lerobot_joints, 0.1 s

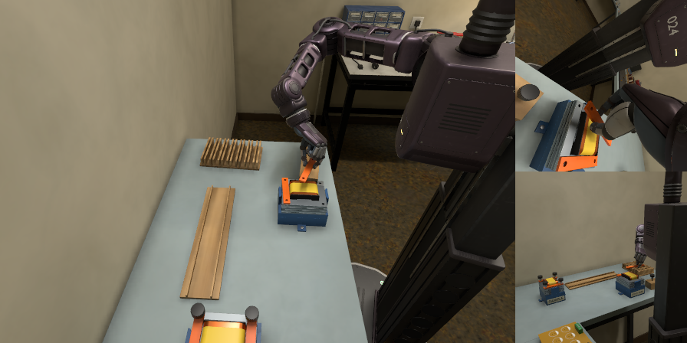R joints 89 29 -108 111 128 -62 -117, 312 13 150, 0 36 -93, -100 8 3, 6, tips 13 27 104, 13 52 105, 6 38 53, -9 35 47, -18 35 43. Torso joints 750. Base. Camera 241 646 662, 25 -71 -66, -94 -34 1
{"j1.pos": 89.3, "j2.pos": 29.0, "j3.pos": -108.3, "j4.pos": 111.5, "j5.pos": 127.7, "j6.pos": -62.3, "j7.pos": -116.7, "grip.pos": 7, "thumb_x.pos": 12.6, "thumb_y.pos": 26.9, "thumb_z.pos": 104.3, "index_x.pos": 12.9, "index_y.pos": 52.2, "index_z.pos": 104.9, "middle_x.pos": 5.9, "middle_y.pos": 38.2, "middle_z.pos": 52.7, "ring_x.pos": -8.8, "ring_y.pos": 35.2, "ring_z.pos": 46.9, "little_x.pos": -18.3, "little_y.pos": 34.7, "little_z.pos": 42.5, "t1.pos": 749.8, "forward.pos": 0.0, "left.pos": 0.0, "turn_left.pos": 0.0}

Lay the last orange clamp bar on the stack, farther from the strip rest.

{"j1.pos": 88.4, "j2.pos": 29.2, "j3.pos": -109.0, "j4.pos": 113.7, "j5.pos": 126.9, "j6.pos": -70.4, "j7.pos": -128.1, "grip.pos": 0, "thumb_x.pos": 13.8, "thumb_y.pos": 40.8, "thumb_z.pos": 99.4, "index_x.pos": 14.8, "index_y.pos": 39.0, "index_z.pos": 100.0, "middle_x.pos": 5.8, "middle_y.pos": 38.2, "middle_z.pos": 52.6, "ring_x.pos": -9.0, "ring_y.pos": 35.4, "ring_z.pos": 46.8, "little_x.pos": -18.0, "little_y.pos": 34.7, "little_z.pos": 42.4, "t1.pos": 751.7, "forward.pos": 0.1, "left.pos": 0.1, "turn_left.pos": 0.0}
